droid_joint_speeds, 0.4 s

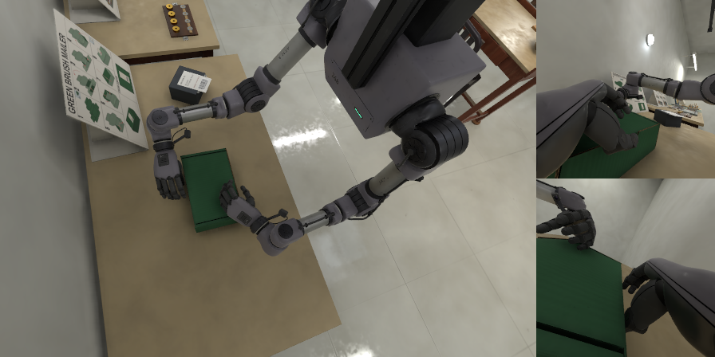R joints 31 -1 65 66 -85 -70, 564 -53 830, -4 51 -86, 26 83 49, 53, tips 16 13 125, 24 81 126, 5 81 125, -14 81 122, -35 81 109. L joints -5 3 106 88 -71 -30, 399 27 883, -17 -89 -42, -75 40 -53, 38, tips 15 -21 124, 23 -73 125, 5 -74 125, -13 -74 121, -34 -73 110. Torso joints 454. Base. Camera 571 309 1718, -31 -29 -91, -89 43 17

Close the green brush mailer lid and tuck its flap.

[0.07, 0.03, -0.09, 0.03, 0.00, -0.02, 0.44, 0.000, 0.000, 0.000, 0.000, 0.000, 0.000, 0.000, 0.000, 0.000, 0.000, 0.000, 0.000, 0.000, 0.000, 0.000, -0.02, 0.00, 0.13, -0.03, 0.00, 0.11, 0.61, 0.000, 0.000, 0.000, 0.000, 0.000, 0.000, 0.000, 0.000, 0.000, 0.000, 0.000, 0.000, -0.002, -0.003, 0.000, 0.000, 0.000, 0.000, 0.000]
